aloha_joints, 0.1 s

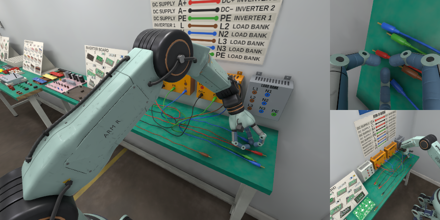R joints 16 44 75 -41 60 -63, 511 -312 32, -19 -58 -79, 24 75 -61, 17, tips 0 -17 133, 14 8 132, -14 8 133. Torso joints 189. Camera -2 -275 519, 66 47 -58, 55 -84 -6
[0.275, 0.771, 1.308, -0.720, 1.045, -1.105, 0.12, 0.000, -0.017, 0.133, 0.014, 0.008, 0.132, -0.014, 0.008, 0.133, 0.189]

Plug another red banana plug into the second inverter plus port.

[0.282, 0.785, 1.314, -0.743, 1.022, -1.114, 0.12, 0.000, -0.017, 0.133, 0.015, 0.008, 0.133, -0.014, 0.009, 0.133, 0.189]
